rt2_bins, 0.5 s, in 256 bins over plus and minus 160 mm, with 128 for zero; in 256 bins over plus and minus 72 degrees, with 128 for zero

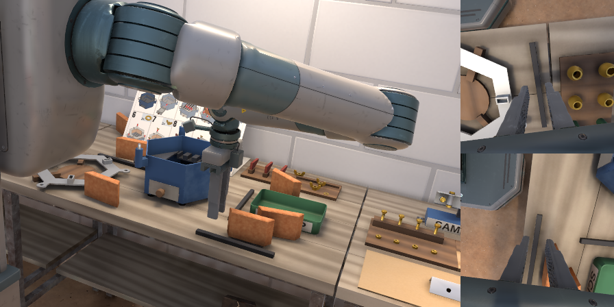R 415 -235 78, 0 0 -100, 100 0 0, 29. L 501 431 69, 0 0 -100, -5 100 0, 30. Base. Camera -499 -587 589, 88 32 -35, 38 -92 11

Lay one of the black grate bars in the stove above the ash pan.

0 128 128 128 128 128 128 196 128 128 97 128 128 127 196 128 128 128
